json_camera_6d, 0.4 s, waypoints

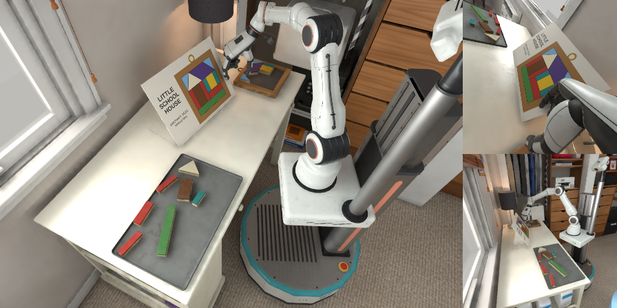R 28 -374 1388, 3 61 80, -96 23 -14, 49, tips 21 18 176, 22 115 178, 8 62 106, -14 57 94, -30 55 85. Base. Camera 1760, 3 -61 -79
{"arm": {"position": [0.028, -0.374, 1.388], "rotation": [0.267, 0.762, -0.590, -0.963, 0.232, -0.137], "gripper": 0.049, "thumb": [0.021, 0.018, 0.176], "index": [0.022, 0.115, 0.178], "middle": [0.008, 0.062, 0.106], "ring": [-0.014, 0.057, 0.094], "little": [-0.030, 0.055, 0.085]}, "base": [0.000, 0.000, 0.000]}

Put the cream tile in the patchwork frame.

{"arm": {"position": [-0.028, -0.257, 1.290], "rotation": [-0.093, 0.779, -0.620, -0.992, -0.017, 0.128], "gripper": 0.050, "thumb": [0.021, 0.017, 0.176], "index": [0.022, 0.115, 0.178], "middle": [0.008, 0.062, 0.105], "ring": [-0.014, 0.057, 0.094], "little": [-0.030, 0.055, 0.085]}, "base": [0.000, 0.000, 0.000]}
